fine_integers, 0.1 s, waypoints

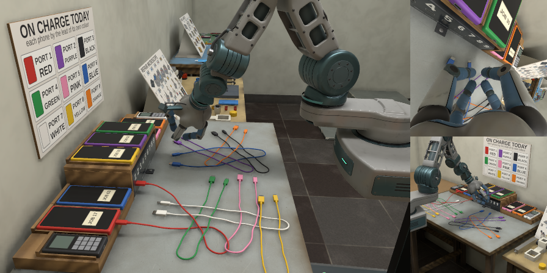R 620 -77 100, 42 -46 -78, -33 -88 34, 22, tips 0 -21 158, 21 0 157, 0 20 157, -21 0 158. Base. Camera 433 862 530, 11 -90 -42, -99 -12 0
61974,-7691,10037,25985,-3299,7018,2233,0,-2100,15758,2102,0,15750,0,2033,15720,-2055,0,15764,0,0,0

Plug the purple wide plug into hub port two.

61257,-14802,7134,24817,-2025,8330,2140,0,-2105,15756,2108,0,15746,0,2042,15717,-2016,0,15758,1,1,-4
